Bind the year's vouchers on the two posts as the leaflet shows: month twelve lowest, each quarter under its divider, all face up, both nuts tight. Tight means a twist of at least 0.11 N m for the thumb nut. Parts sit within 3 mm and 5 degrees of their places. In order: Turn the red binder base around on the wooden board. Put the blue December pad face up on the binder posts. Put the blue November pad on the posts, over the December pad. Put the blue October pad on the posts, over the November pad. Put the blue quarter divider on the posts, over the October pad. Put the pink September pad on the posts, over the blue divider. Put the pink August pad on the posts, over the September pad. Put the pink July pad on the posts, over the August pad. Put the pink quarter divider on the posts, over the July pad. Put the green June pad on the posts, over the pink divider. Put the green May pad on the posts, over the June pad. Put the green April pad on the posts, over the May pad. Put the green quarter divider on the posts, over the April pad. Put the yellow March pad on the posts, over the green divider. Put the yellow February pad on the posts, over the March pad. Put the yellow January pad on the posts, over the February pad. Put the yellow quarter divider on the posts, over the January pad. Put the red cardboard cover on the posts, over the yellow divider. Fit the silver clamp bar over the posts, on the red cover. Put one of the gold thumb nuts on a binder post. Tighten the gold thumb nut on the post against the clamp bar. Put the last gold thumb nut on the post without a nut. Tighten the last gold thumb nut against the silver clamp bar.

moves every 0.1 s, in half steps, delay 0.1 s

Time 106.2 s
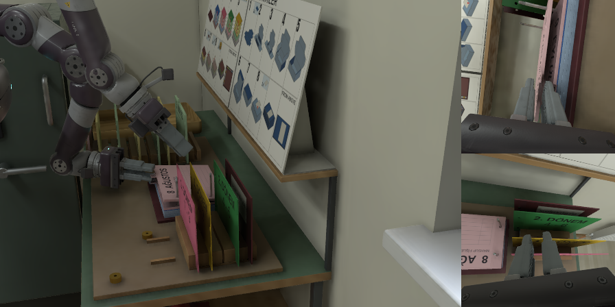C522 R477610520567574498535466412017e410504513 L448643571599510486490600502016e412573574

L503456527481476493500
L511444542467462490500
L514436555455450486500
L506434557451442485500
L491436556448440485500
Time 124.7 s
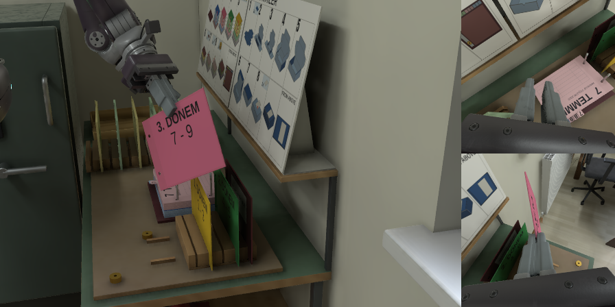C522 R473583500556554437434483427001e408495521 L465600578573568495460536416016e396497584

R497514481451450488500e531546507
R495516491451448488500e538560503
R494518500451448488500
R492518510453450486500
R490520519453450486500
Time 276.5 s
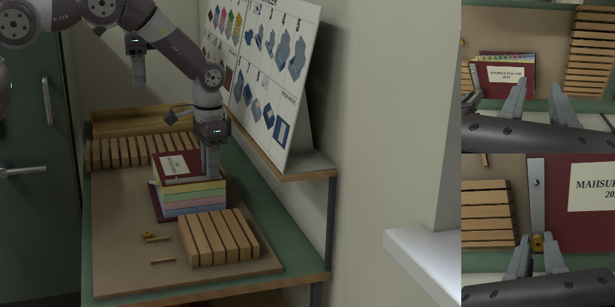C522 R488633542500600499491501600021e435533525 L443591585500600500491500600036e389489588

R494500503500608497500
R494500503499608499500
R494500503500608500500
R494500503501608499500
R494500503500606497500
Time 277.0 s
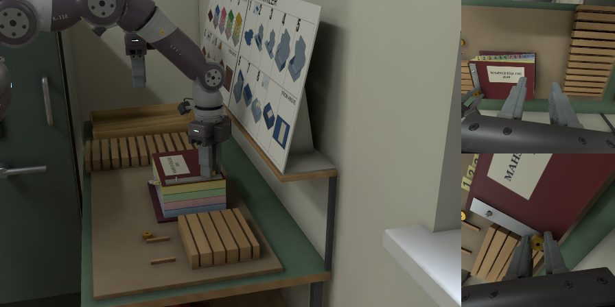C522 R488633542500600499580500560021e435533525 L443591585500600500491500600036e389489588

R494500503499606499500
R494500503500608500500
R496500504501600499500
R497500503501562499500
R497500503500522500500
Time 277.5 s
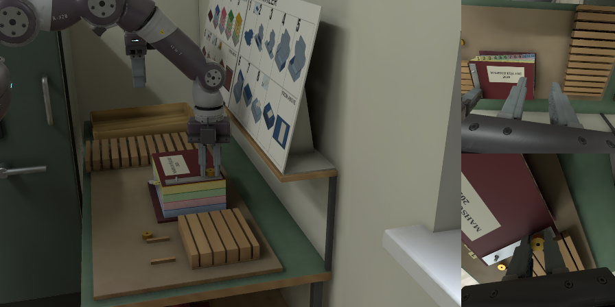C522 R488633542500600499598500481021e435533525 L443591585500600500491500600036e389489588

R497500503500506500500
hold
hold
R497500503500500500515
R497500503500500500510
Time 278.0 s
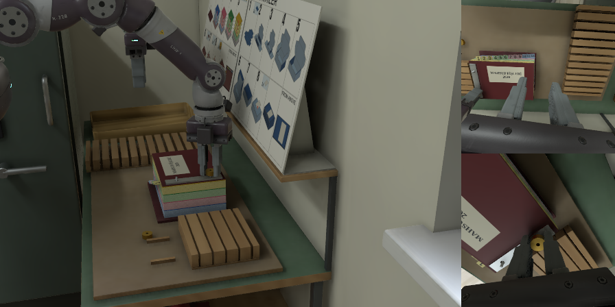C522 R488633542500600499597500476022e435533525 L443591585500600500491500600036e389489588

hold
R497496500
R496496498501492499500
R497498500501450501500
R499498499501406501500
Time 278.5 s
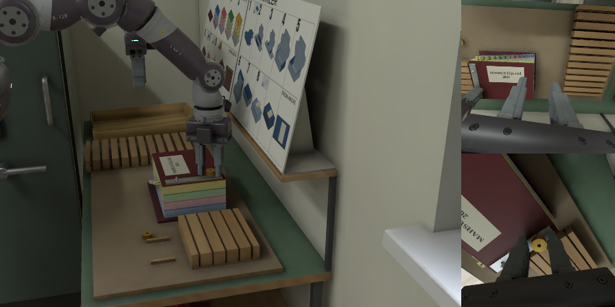C522 R487633543500600499600500492031e435533525 L442591585500600500491500600036e389489588

R499498499501388501500
R497498500501384501500
R497498500501384501500
R497496500500384500500
R500496500500384500500
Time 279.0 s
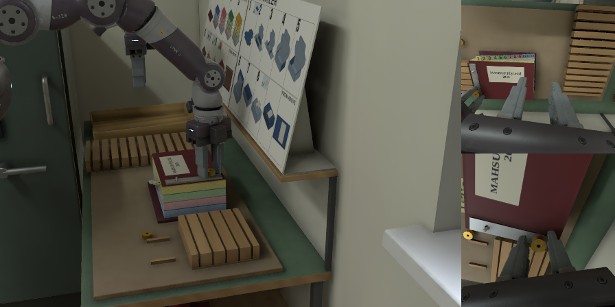C522 R487633543500600499562501578031e435533525 L443591585500600500491500600036e389489588

R497498500500384503500
R497498500500384503500
R499498499501384501500
R499498499501384501500
R497498500500384500500
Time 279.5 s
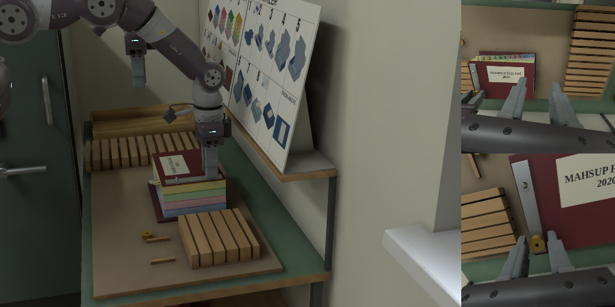C522 R487633542500600499458501591031e435533525 L443591585500600500491500600036e389489588

R497498500500384500500
R497498500500384503500
R497498500500384503500
R497498500501384501500
R497498500500384500500
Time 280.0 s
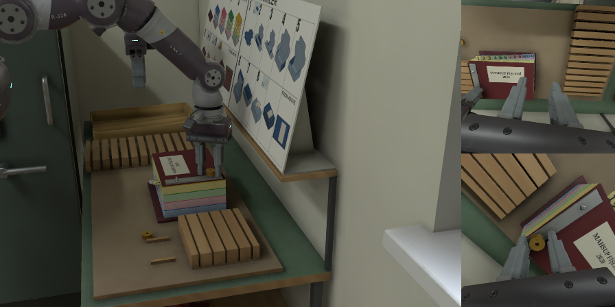C522 R487633543500600499400500502031e435533525 L443591585500600500491500600036e389489588

R499498499500384500500
R500498500501384501500
R500498500501392501500
R497498500500434500500
R497498500500478500500
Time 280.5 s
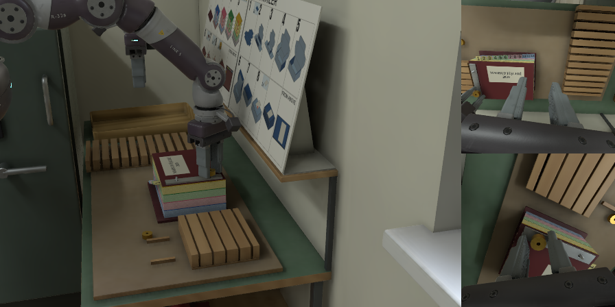C522 R487633543500600499447499415031e435533525 L443591585500600500491500600036e389489588

hold
hold
hold
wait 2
R496498498
hold
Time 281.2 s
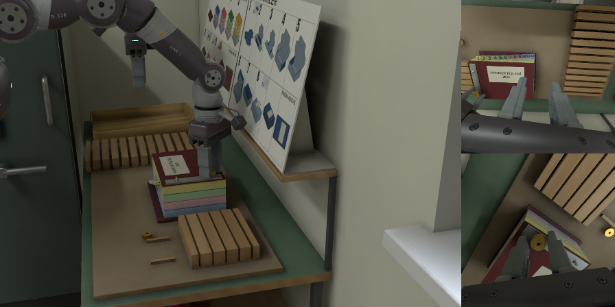C522 R487633543500600499450499413031e435533525 L443591585500600500491500600036e389489588

hold
hold
R499496501500498500486
R500496503500506500500
R499496501501550499500
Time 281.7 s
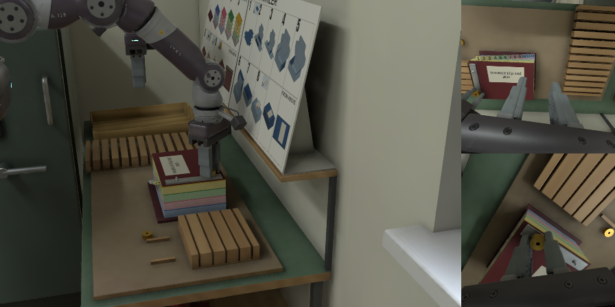C522 R487633543500600499449499414022e435534525 L443591585500600500491500600036e389489588

R499496501500594497500
R499496501499612499493
R499496501499616499504
R497496500499616499500
R497496500499616499500
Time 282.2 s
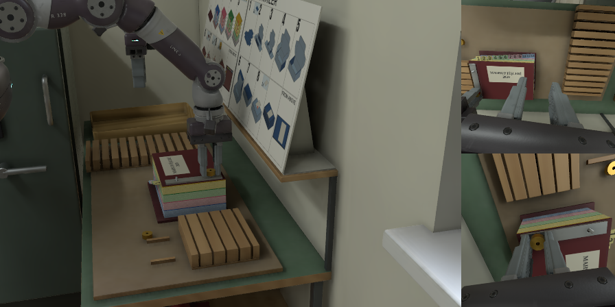C522 R488633543500600499400500498022e435534525 L443591585500600500491500600036e389489588

R496496501499616499500
R496496501499616499500
R494496500501616499500
R493496501501616499500
R493496501500616500500
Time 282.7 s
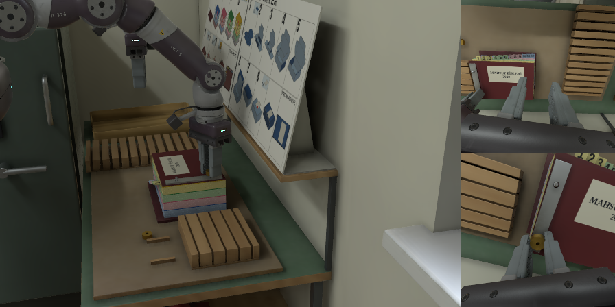C522 R488633543501600500453501588022e435533525 L443591585500600500491500600036e389489588

R493496501500616500500
R493496504500616500500
R493496504500616500500
R494496503499618499500
R497498503499616499504
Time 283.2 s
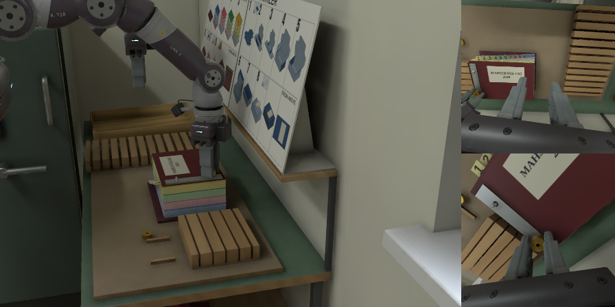C522 R487633542500600499559501581021e435534525 L442591585500600500491500600036e389489588

R497498503500616500500
R497498503500616497500
R497498503500616497500
R497498503500608497500
R496498501500568500500
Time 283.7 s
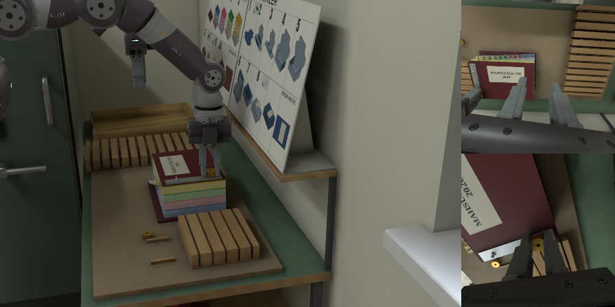C522 R488633543500600499599500486021e435534525 L443591585500600500491500600036e389489588

R496498501500524500500
hold
hold
R496498501500498500515
R496498501500498500510
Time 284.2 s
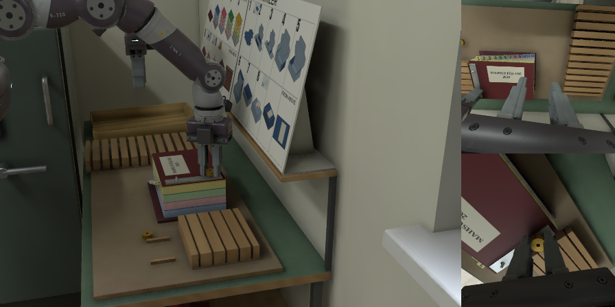C522 R488633543500600499597500476034e435534525 L443591585500600500491500600036e389489588

hold
R497498500
R497498500500492500500
R497498500500452500500
R497498500501406501500
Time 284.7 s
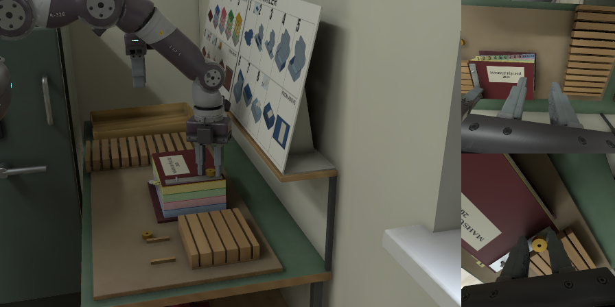C522 R487633543500600499600500502031e435534525 L443591585500600500491500600036e389489588

R497498500501386501500
R499498499501384501500
R499496499501384501500
R497498500501384501500
R499498501500384500500
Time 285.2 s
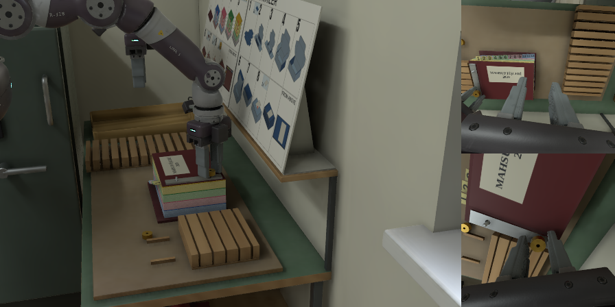C522 R487633543500600500543500590031e435534525 L443591585500600500491500600036e389489588

R499498501500384500500
R497498500500384503500
R499498499500384503500
R499498499501384501500
R497498500500384500500
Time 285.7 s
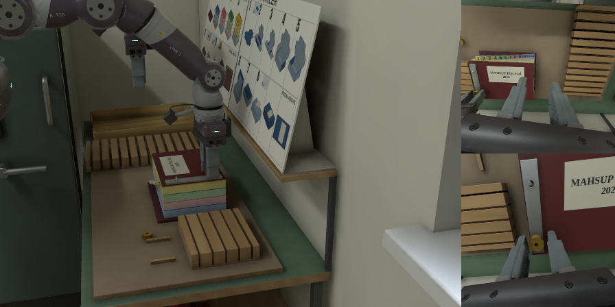C522 R488633543500600499447500585031e435534525 L443591585500600500491500600036e389489588

R497498500500384500500
R497498500501384501500
R497498500501384501500
R496498498500384500500
R497498500500384500500
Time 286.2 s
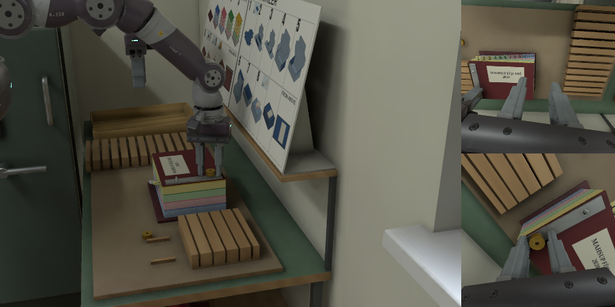C522 R487633543500600499402500480031e435534525 L443591585500600500491500600036e389489588

R497498500500384500500
R499498499501384501500
R499498499500392503500
R499498499500434500500
R499498501501478499500
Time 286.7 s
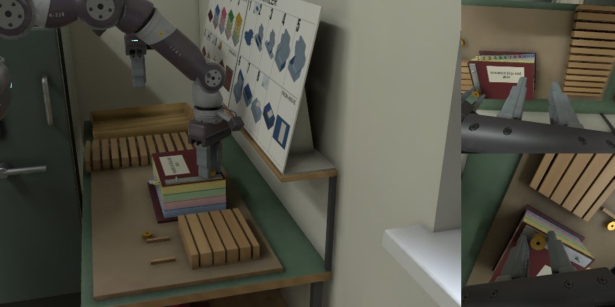C522 R487633543500600499449499414031e435534525 L443591585500600500491500600036e389489588

hold
hold
R497496500500500500486
R497496500500508500500
R499498499499550499500
R500498500499594499500
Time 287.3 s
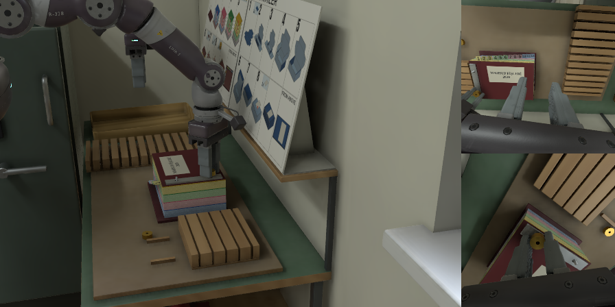C522 R487633543500600500444500417022e434534525 L442591585500600500491500600036e389489588

R499498499499612499500
R499498499499616499493
R497498500499618499504
R496498498499616499500
R496498498499616499500
